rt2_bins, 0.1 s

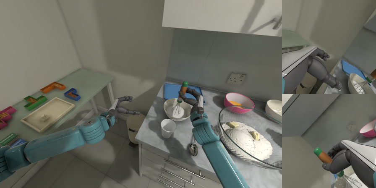R 590 -104 193, 69 72 -1, 72 -69 3, 22, tips 16 33 123, 21 70 126, 4 70 126. L 488 130 152, 54 -77 -35, -82 -57 0, 90, tips 15 6 125, 21 -100 126, 4 -99 126. Base. Head 12 41. Camera 123 17 557, 74 15 -66, 20 -98 0

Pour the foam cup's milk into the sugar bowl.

0 129 117 129 128 128 128 234 128 128 128 128 128 128 128 128 128 128 128 128 128 128 128 15 128 128 128 128 128 128 128 128 128 128 128 128 128 128
